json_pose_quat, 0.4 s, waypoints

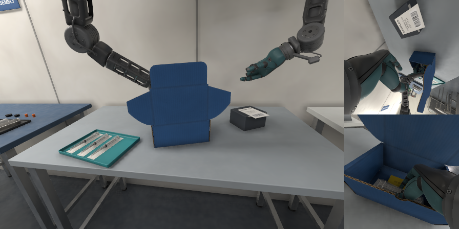R 25 17 31, -1 32 -95, 99 -14 -6, 8, tips 16 31 124, 15 61 126, 7 45 62, -10 43 56. L 122 279 261, -2 -99 -17, 74 -13 66, 29, tips 15 -16 124, 15 -77 125, 6 -43 74, -10 -40 66. Base. Camera 672 -141 366, -91 19 -37, 23 97 -6
{"right": {"position": [0.025, 0.017, 0.031], "rotation": [0.126, -0.747, -0.645, -0.103], "gripper": 0.008, "thumb": [0.016, 0.031, 0.124], "index": [0.015, 0.061, 0.126], "middle": [0.007, 0.045, 0.062], "ring": [-0.010, 0.043, 0.056]}, "left": {"position": [0.122, 0.279, 0.261], "rotation": [0.585, 0.702, 0.303, -0.269], "gripper": 0.029, "thumb": [0.015, -0.016, 0.124], "index": [0.015, -0.077, 0.125], "middle": [0.006, -0.043, 0.074], "ring": [-0.010, -0.040, 0.066]}, "base": [0.000, 0.000, 0.000]}

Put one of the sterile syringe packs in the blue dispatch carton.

{"right": {"position": [0.027, 0.016, 0.049], "gripper": 0.018, "thumb": [0.015, 0.020, 0.124], "index": [0.015, 0.073, 0.126], "middle": [0.007, 0.045, 0.065], "ring": [-0.010, 0.042, 0.058]}, "left": {"middle": [0.006, -0.043, 0.075], "ring": [-0.010, -0.040, 0.065]}}
